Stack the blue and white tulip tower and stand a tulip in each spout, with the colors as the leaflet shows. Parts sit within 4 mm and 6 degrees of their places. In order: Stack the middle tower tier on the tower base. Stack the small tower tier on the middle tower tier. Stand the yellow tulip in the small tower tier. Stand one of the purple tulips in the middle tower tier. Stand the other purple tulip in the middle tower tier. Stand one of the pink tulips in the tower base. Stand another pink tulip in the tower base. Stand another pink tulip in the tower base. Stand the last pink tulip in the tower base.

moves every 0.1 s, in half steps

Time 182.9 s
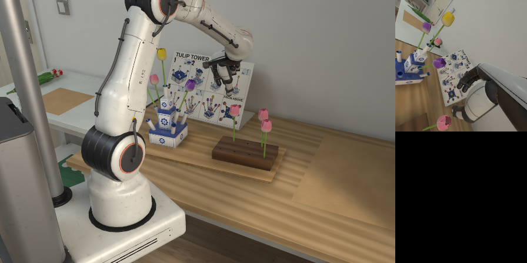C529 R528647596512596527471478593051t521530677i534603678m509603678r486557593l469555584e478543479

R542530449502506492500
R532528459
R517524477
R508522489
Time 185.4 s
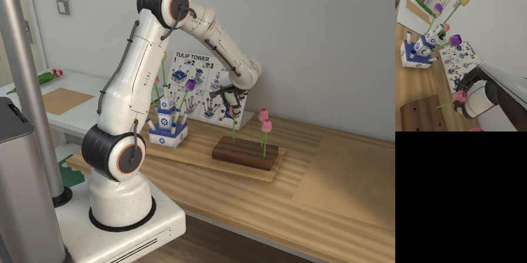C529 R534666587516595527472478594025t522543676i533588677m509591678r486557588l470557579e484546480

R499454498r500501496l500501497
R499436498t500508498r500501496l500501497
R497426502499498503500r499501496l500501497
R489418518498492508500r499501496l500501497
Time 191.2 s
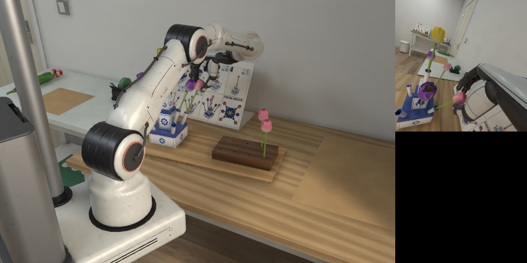C529 R502654626462592510447469579040t521536676i533597678m509598678r486556593l470557583e495579511

R524458502
R526462497t500498500i500502500m500502500l501500501
R535470480502500495500t500497501i500503500m500502500
R549480461505502488500
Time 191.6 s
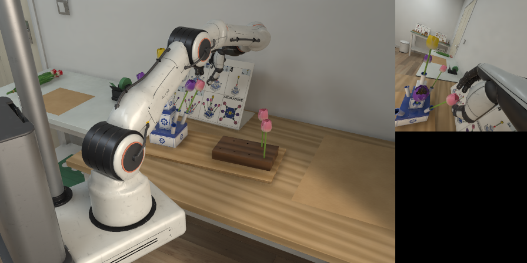C529 R509646625464593511447470579049t521531677i533602678m509602678r486557594l470556585e497580511

R562486442509504479500t500499500
R570492429511504471500
R572494423514504467500
R572500423513504465500
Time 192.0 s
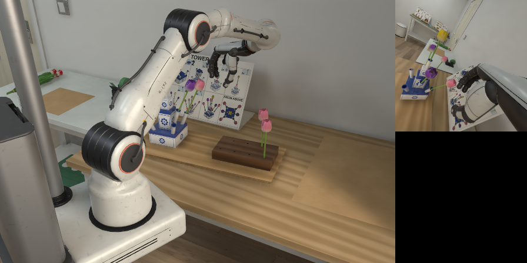C529 R523644614479596519444473579051t521530677i533603678m509603678r486557594l470556585e496565498

R574504419512504464500
R572506420510504465500
R573508422508502473500
R574512424505502481500
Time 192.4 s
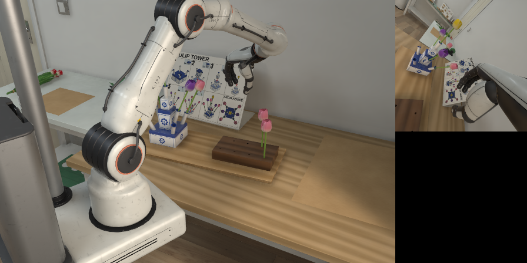C529 R542646596507595529441480578051t521530677i533603678m509603678r486557594l470556585e493553486

R574516428503500489500
R567516435500500496500
R555520446
R540522461
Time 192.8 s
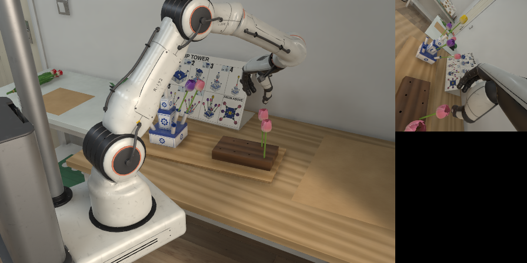C529 R556649583512594531440482578051t521530677i533603678m509603678r486557594l470556585e498554480

R522524478
R510520490
R502512495
hold
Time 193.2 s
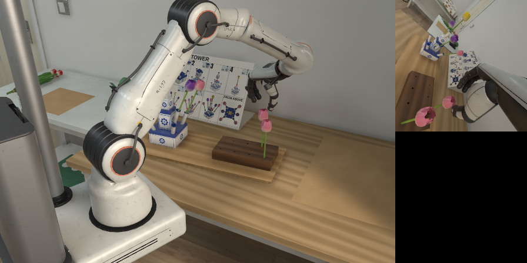C529 R561655579512595530440482578051t521530677i533603678m509603678r486557594l470556585e501556481

hold
hold
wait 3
R497498499
hold
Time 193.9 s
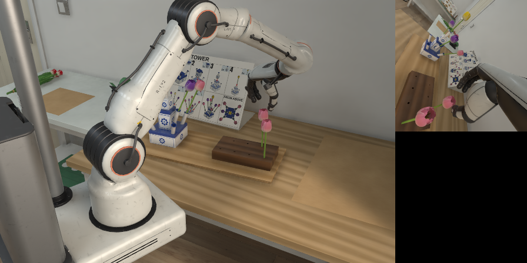C529 R561654579512595530440483578051t521530677i533603678m509603678r486557594l470556585e500556481

hold
hold
R501512493
R500526488
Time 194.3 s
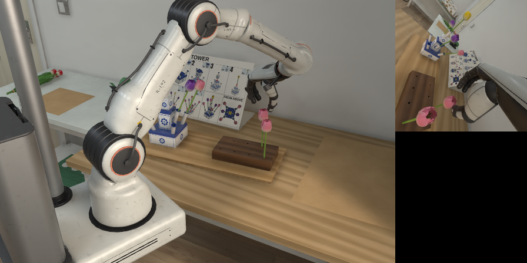C529 R560655579512595530440483578051t521530677i533603678m509603678r486557594l470556585e501556481

R500536488
R501536493500500500500
R500532496
R499524498t500503500i500496500m500497500
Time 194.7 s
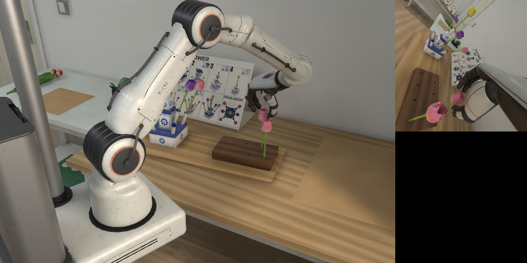C529 R561664577511595530440483578051t521530677i533603678m509603678r486557594l470556585e503558482

R498516497t500509500i500491500m500491500
R498508497t500512500i500487500m500487500
R499502498t500511500i500487500m500487500
Rt500509500i500494500m500494500
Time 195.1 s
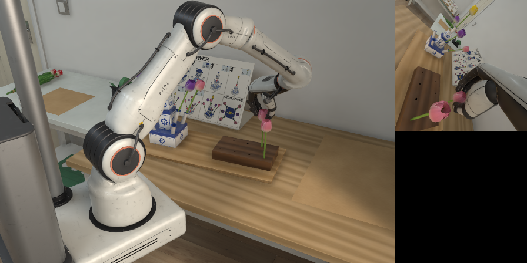C529 R561666577512595530440483578028t521540677i533589679m509591679r486557594l470556585e503559482

Rt500501499i500499499m500498499
Rt501506498i500498499m500496498r500500497l500500498
Rt501510496i499495498m500493496r500500496l500500496
Rt501513497m500493497r500500496l501500496
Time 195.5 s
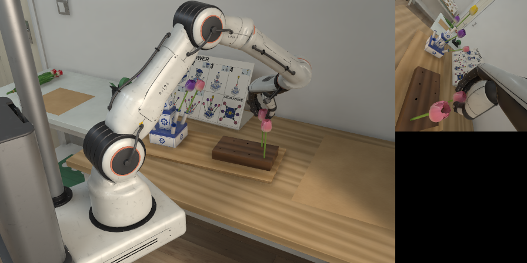C529 R561666577512595530440483578027t521541676i533588678m509591678r486557591l470556582e503559482

R499494498t501513497i499494498m500492497r500500496l501501496
R499474498t501509498i500497499m500494498r500500496l501501496
R497452499r500500496
R496438500t501510498r499501496l500501497
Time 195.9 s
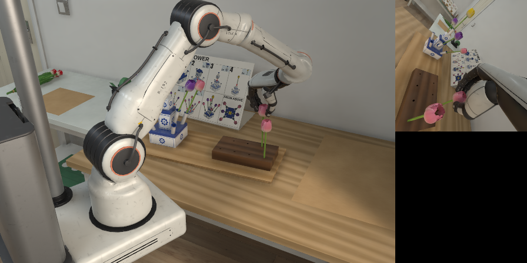C529 R561660577512595530440483578026t521541676i534588677m509591678r486557586l470557577e502557481

R489436501t501509498r499501496l500501497
R470436503r500501496l500501497
R447440504r500501496l500501497
R423442506t501511497i499496499
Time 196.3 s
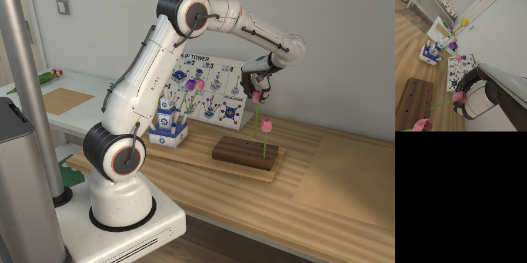C529 R553646579512595530440483578026t521541676i534588677m509590678r486558581l469559574e495551478

R408450508t501512497m499493498r499502498l500501498
R400456510t501513497i499495499m499492498
R402462509r499502499
R399466508500496500500t501513497m500492497r500502499
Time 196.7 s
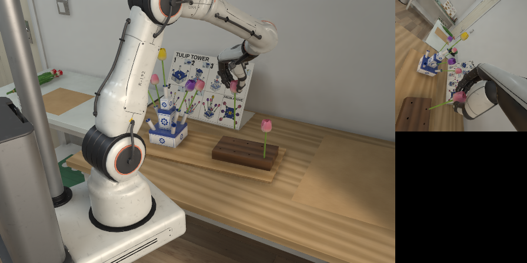C529 R531637581512595530440483578026t521541676i533587678m508590678r485560580l469559572e481542473

R396468508499494498500
R396472508500488496500
R396474508502484492500
R395478509503480489500t501512497i499496499m500494498
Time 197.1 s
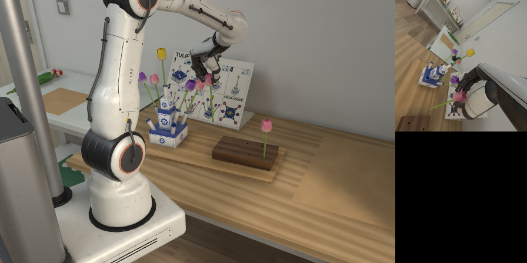C529 R508632584515594532432487573026t521541676i533587678m509590678r486561579l469559572e468537466

R394480507502478487500t501513497m500493498
R396484508500476488500t501512497m500494498
R396486506500476488500t501513497m500493497
R395488509502476487500t501514497i500495499
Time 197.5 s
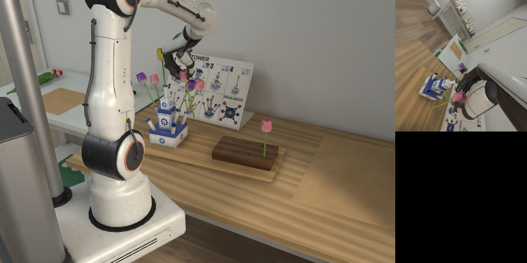C529 R488629586519592534421493561026t521541676i533587678m509590678r486561579l469559572e460535461

R394488507502476487500
R395492509503476489500
R395496509503478489500
R396500508502478487500
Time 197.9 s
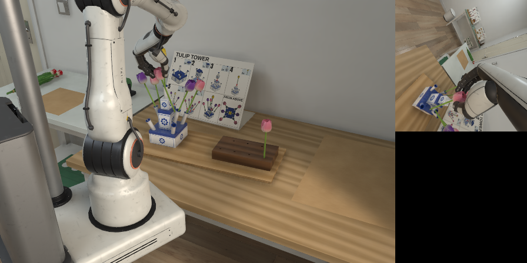C529 R462628590523589540411503545026t521541677i534587678m509590678r486561579l469559572e456534458

R395500509502476487500
R397506509501478490500
R401512512501480490500
R408520512502482492500
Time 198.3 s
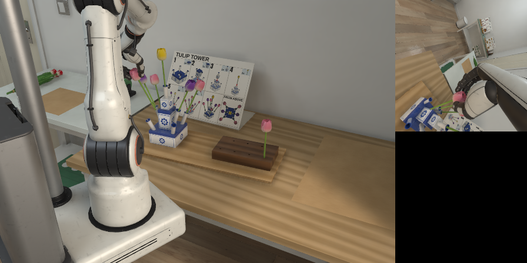C529 R443629592525586543406511533026t521541677i534587678m509590678r486561579l469559572e453534460

R424524511503488496500
R450530510502494499500
R473534508
R494532506501498502500
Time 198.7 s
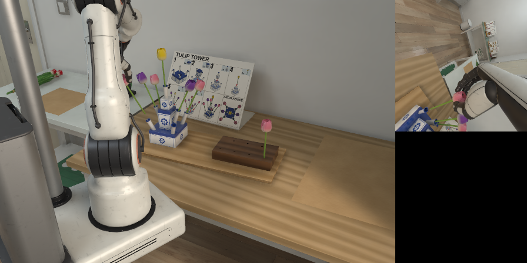C529 R430637595526585545405514527026t521541677i534587678m509590678r486561579l469559572e451535465

R506524503
R507512501t501511497i499496499m499494498
Rt501509498i499497499
hold
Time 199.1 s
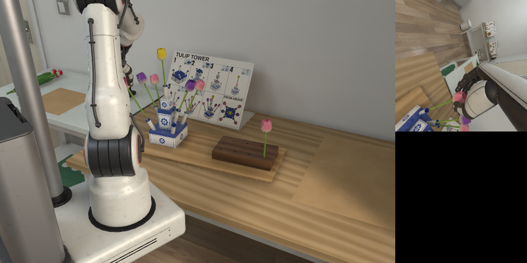C529 R431639596525585546405514527026t521541677i534587678m508590678r486561579l469559572e451536467

hold
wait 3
R503500498
hold
hold
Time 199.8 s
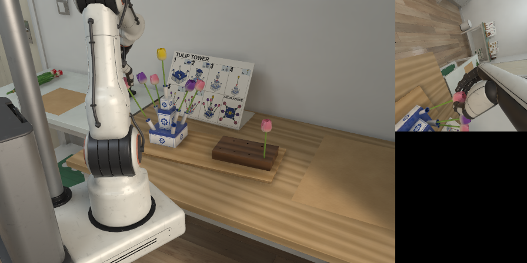C529 R431639596525585546405514527026t521541677i534587678m508590678r486561579l469559572e452536467

hold
R503510498
R508520498499500498500
R509522500m500495499
R507518501
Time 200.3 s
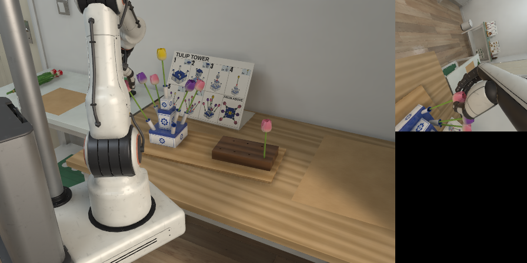C529 R432643596526585545405514527026t521541677i534587678m508590678r486561579l469559572e452536469

R508522502502500499500
R508528502503500496500
R505532504502500495500
R501532506502500495500
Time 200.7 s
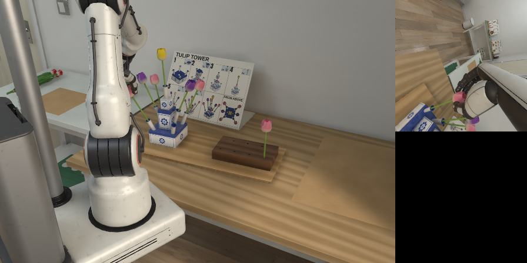C529 R434648597527585546405516527026t521541677i534587678m508590679r486561579l469559572e451537472

R500530504503500494500
R500524500503500494500t501510498m500494498
R501518497502500495500t501512497i499496498m500494497
R501512497t501510498i499496499
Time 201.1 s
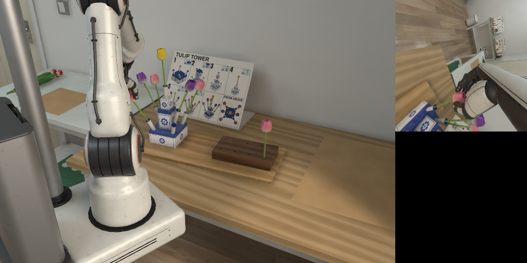C529 R434655598532583547406520527026t521541677i534587678m508590679r486561579l469559572e451538475

R501506497i499497499m500495498
R503504498t502511497i499496499m500494498
Rt502512497
Rt502514497i500495499m500493498
R502498499
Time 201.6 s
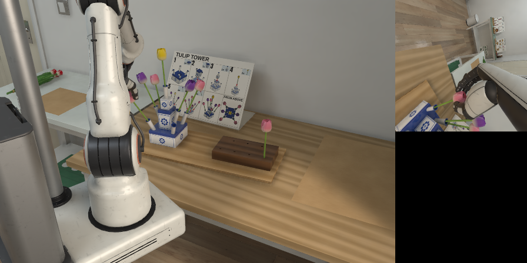C529 R434655598532582547406521527026t521542676i533587678m509590678r486561579l469559572e451538475

hold
R502500499m500492497
hold
R501498497
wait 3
Rt502513496
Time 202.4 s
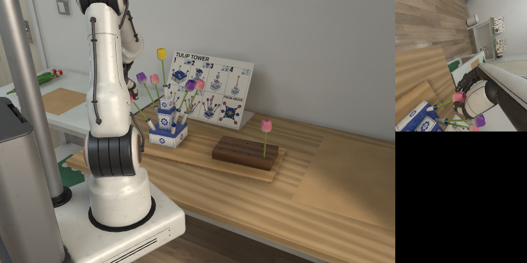C529 R434655598532582547406521527026t521542677i534587678m509590678r486561579l469559572e451538475

Rt501506499i499497499m500496499
Rt500499500i500501500m500501500
hold
Rt500499500i500502500m500502500
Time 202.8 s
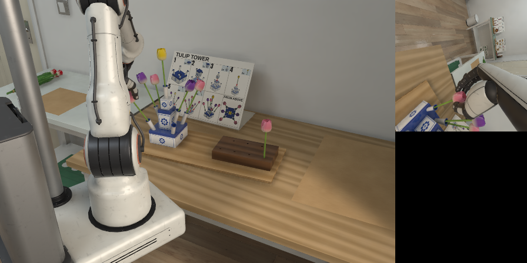C529 R434655598532583547406521527028t521540677i534588678m509592679r486561579l469559572e451538475

Rt500498500i500502500m500502500r501500500l499500500
Rt500497500i500504500m500503500
Rt500496500i500504500m500504500
Rt500498500i500504500m500502500r499498503l502498503
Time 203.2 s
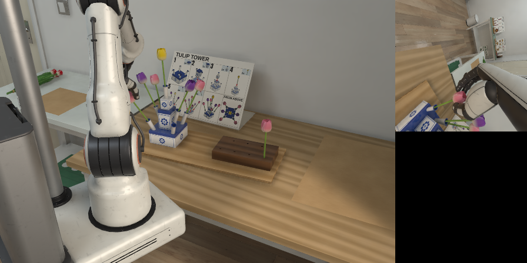C529 R434655598532583547406521527035t521537677i534592678m509595679r487561579l468559572e451538475

Rt501500500i500503500m500501499r499497509l501499504
Rr499499507l502497508
Rr500499504l501499504
Rt500501500r500500503l502497505
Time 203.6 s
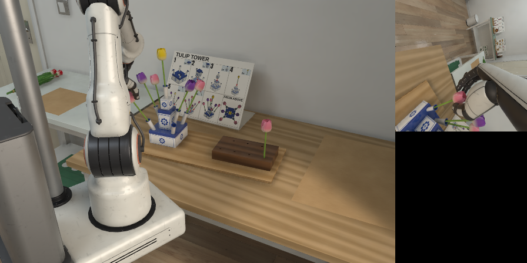C529 R434655598532583547406521527037t521537677i534595678m509596678r486559587l469557578e451538475

Rm500499500l501498504
Rr500500503
Ri500501500m500500501r500500503l500500502
R495490496t500494500i500506500m500506500r500500503l500501502
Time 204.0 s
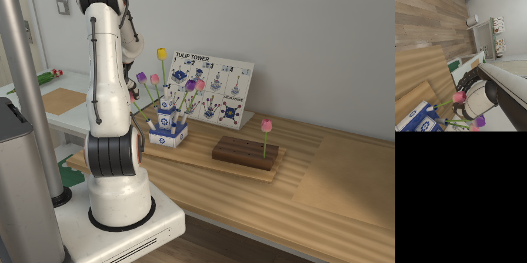C529 R434655598532583547406521527036t521538677i534595678m509595678r486558591l470554583e451538475

R487474493502500499500
R482462489r500499502
R485456485t500500499i500499500m500499500
R503456485t500498500i500502500m500502500
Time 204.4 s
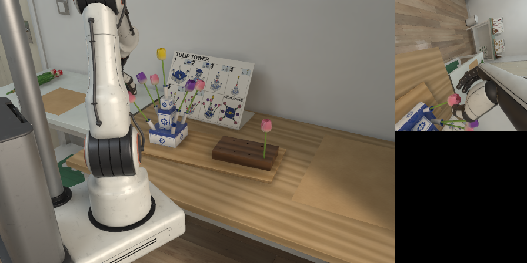C529 R430648596532582548406521527047t521532677i534601678m509601678r486557594l470555584e450536470

R528458480498502501500
R557464475m500503500
R580470471497504502500
R597478468495506503500t500499500
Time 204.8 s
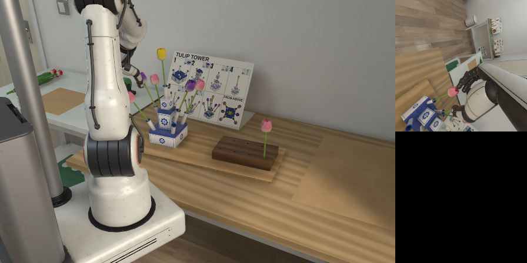C529 R438641592532582547406520528051t521531677i534603678m509603678r486557594l470555584e452534462

R603482467493508504500
R605488471492508502500
R605492471490508503500
R606496473490510503500
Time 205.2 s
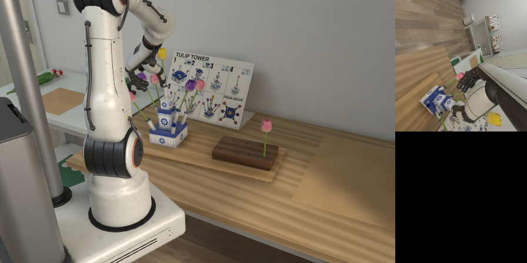C529 R463637584531586541407518532051t521530677i534603678m509603678r486557594l470555584e455534458

R606498473490510503500
R605502471489510501500
R603504472489510501500
R606506473492510502500
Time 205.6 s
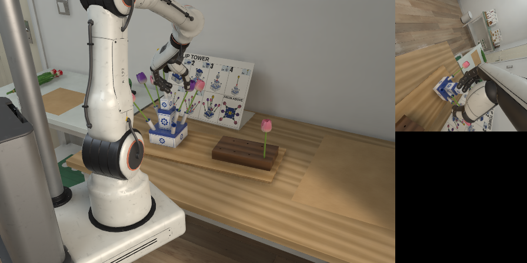C529 R485637578530589534409517537051t521530677i534603678m509603678r486557594l470555584e459534460

R609508473492510502500
R606510473490508503500
R604510474490508503500
R606514473492510502500
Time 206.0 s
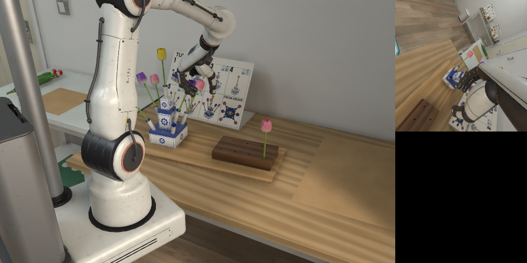C529 R508639572528592527410516541051t521530677i534603678m509603678r486557594l470555584e466536466

R604516474492510502500
R603516475492510502500
R604518474492510502500
R602520473492508502500
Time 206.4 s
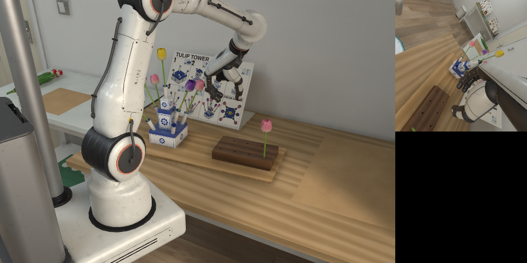C529 R528643567527594521412515546052t521530677i534603678m509603678r486557594l470555584e477541472

R600522474492506502500
R595524474494506501500
R589528475497506499500
R572526480499504498500
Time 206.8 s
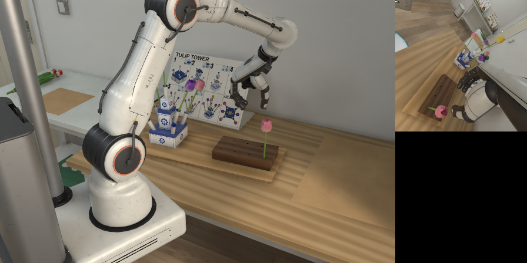C529 R549648561525596515414515549052t521530677i534603678m509603678r486557594l470555584e490548477

R555524483
R535522489
R518522492499500498500
R505514497
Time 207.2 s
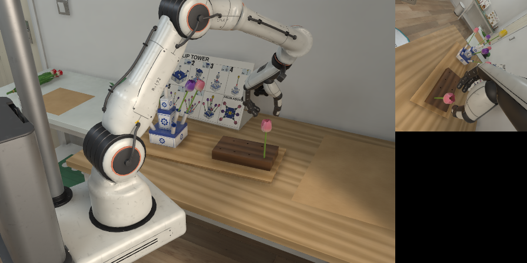C529 R560654558525596514414515550052t521530677i534603678m509603678r486557594l470555584e496552478

hold
hold
hold
hold
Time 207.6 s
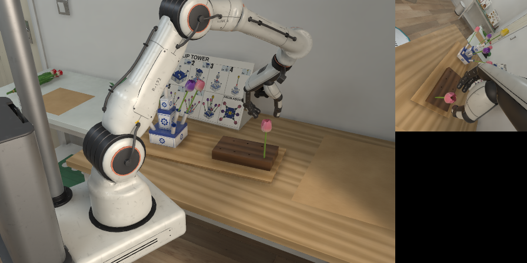C529 R560655558526596514415516550052t521530677i534603678m509603678r486557594l470555584e496552479

hold
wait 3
R498512497
R500526496
R501534497
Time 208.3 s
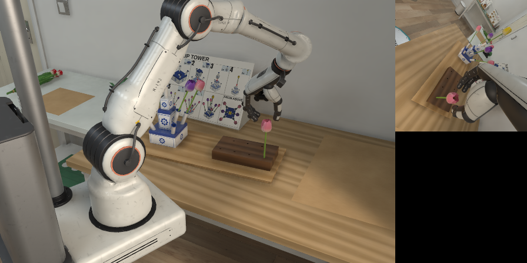C529 R560659558526596514415516550052t521530677i534603678m509603678r486557594l470555584e497553479

R501532497
R500528496
R498522497t500504500i500497500m500497500
R499514498t500509500i500492500m500492500
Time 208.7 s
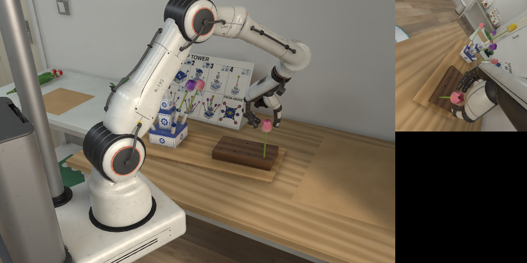C529 R560665558526596514415516550048t521532677i534601678m509602678r486557594l470555584e499554480

R499508498t500513500i500488500m500488500
Rt500512500i500488500m500488500
Rt500501500i499499500m500499500
Rt501505498i499498499m500500499r500500498l500500499
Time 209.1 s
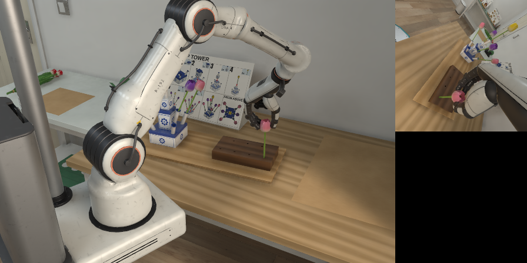C529 R560666558526596514415516550030t521540677i534593679m509590678r486557594l470555584e499555480

Rt502510496i499496498m500499498r500500496l501500496
Rt502512496i499493498m500496498r500500496l501501496
Rt501511498i499491498m500495499r500500496l501501496
R499494498r500500496l501501496
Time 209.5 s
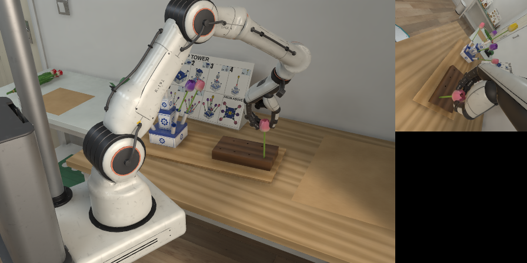C529 R560666558526596514415516550026t521543676i534594678m509589676r486557589l470556580e499555480

R499474498r500500496
R499452498t501511497i499490497m500497499r500501496l500501497
R496438497t501512497i499489498r499501496l500501497
R490434499500502500500
